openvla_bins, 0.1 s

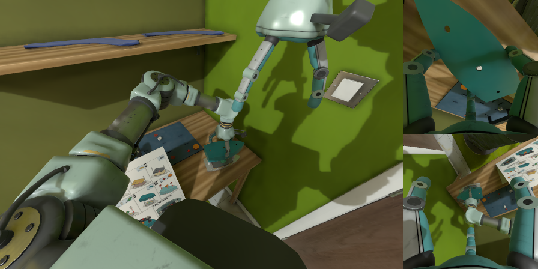R 130 -85 269, 0 72 70, -91 -29 30, 142, tips 0 -82 147, 71 41 147, -71 41 147. L 111 59 715, 1 69 73, 18 71 -68, 113, tips 0 72 146, 53 -30 147, -53 -30 147. Base. Camera 664, 0 -72 -70

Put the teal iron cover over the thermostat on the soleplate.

128 128 128 128 128 128 255 128 128 128 128 128 128 128 128 128 128 130 130 128 128 128 175 128 128 128 128 128 128 128 128 128 128 128 128
